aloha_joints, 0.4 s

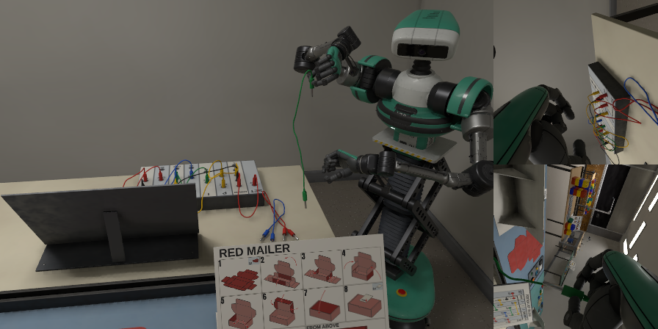R joints 115 31 -73 95 53 -73 -17, 607 -67 523, 79 -43 -44, 48 87 1, 2, tips 18 34 106, 19 57 107, 7 45 63, -10 44 56, -22 42 50. L joints 56 33 -47 90 106 -54 -125, 571 -12 210, 68 -59 -44, 65 76 0, 18, tips 17 -24 107, 17 -70 108, 6 -43 74, -10 -40 66, -21 -39 60. Torso joints 265. Base. Camera 1587 737 924, -59 -65 -48, -74 67 0
[0.977, 0.577, -0.818, 1.576, 1.843, -0.945, -2.182, 0.19, 0.017, -0.024, 0.107, 0.017, -0.070, 0.108, 0.006, -0.043, 0.074, -0.010, -0.040, 0.066, -0.021, -0.039, 0.060, 2.004, 0.545, -1.276, 1.665, 0.917, -1.276, -0.303, 0.02, 0.018, 0.034, 0.106, 0.019, 0.057, 0.107, 0.007, 0.045, 0.063, -0.010, 0.044, 0.056, -0.022, 0.042, 0.050, 0.265, 0.000, 0.000, 0.000]

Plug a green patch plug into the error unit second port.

[0.977, 0.579, -0.818, 1.580, 1.841, -0.944, -2.178, 0.19, 0.017, -0.024, 0.107, 0.017, -0.070, 0.108, 0.006, -0.043, 0.074, -0.010, -0.040, 0.066, -0.021, -0.039, 0.060, 2.004, 0.546, -1.276, 1.665, 0.917, -1.277, -0.303, 0.00, 0.019, 0.041, 0.102, 0.020, 0.050, 0.104, 0.007, 0.045, 0.063, -0.010, 0.044, 0.056, -0.021, 0.041, 0.051, 0.265, 0.000, 0.000, 0.000]
